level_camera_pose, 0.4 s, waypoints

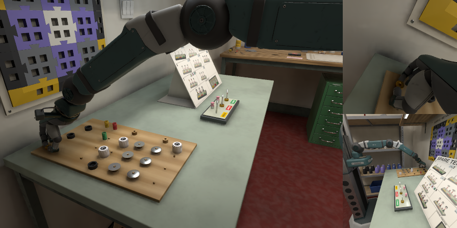R -362 370 543, -18 96 -20, -75 0 66, 7, tips 18 30 106, 18 60 108, 7 44 73. Base. Camera 375, 0 42 91, 100 0 0
R410593386482596480425500566007t500500500i500500500m500500500 B500500500

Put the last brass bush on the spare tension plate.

R410593386482596479425500566000t500503499i501497499m500500496
